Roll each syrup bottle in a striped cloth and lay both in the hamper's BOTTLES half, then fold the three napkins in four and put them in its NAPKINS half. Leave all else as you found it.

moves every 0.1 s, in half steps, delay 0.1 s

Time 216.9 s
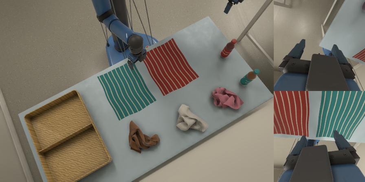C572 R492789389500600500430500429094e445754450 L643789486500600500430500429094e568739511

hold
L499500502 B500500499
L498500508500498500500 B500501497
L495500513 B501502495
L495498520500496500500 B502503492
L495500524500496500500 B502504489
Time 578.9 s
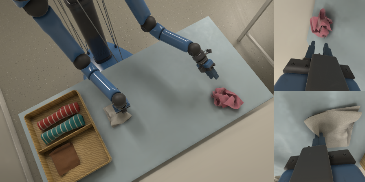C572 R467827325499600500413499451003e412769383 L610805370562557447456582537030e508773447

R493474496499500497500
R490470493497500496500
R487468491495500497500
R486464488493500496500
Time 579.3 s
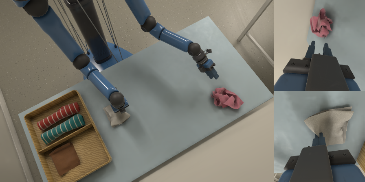C572 R466821324501600499413500451003e411770383 L610805370562557447456582537030e508773447

R483464489493500496500
R484462487493500496500
R484462487493500496500
R484460487491502496500
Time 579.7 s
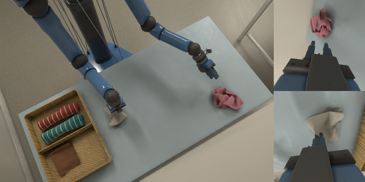C572 R462812321504600492413500451003e408772384 L610805370562557447456582537030e508773447

R483458485490508493500
R485454481489514490500
R486450479488518489500
R485450477487518487500
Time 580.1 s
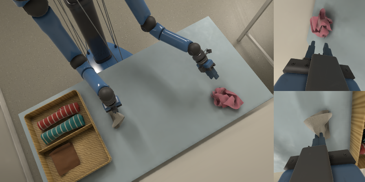C572 R459802317510598484409502458003e405773384 L610805370562557447456582537030e508773447

R485452477487520487500
R487456478488520487500
R489464481489516490500
R491472487491514491500
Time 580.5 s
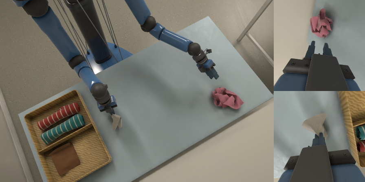C572 R456793312515595474405507470003e404773384 L610805370562557447456582537030e508773447

R496484494494508495500
R499494497
hold
hold
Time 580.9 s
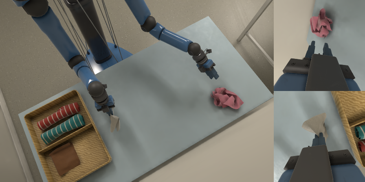C572 R455789311518593469404510475003e403774385 L610805370562557447456582537030e508773447

hold
hold
hold
hold
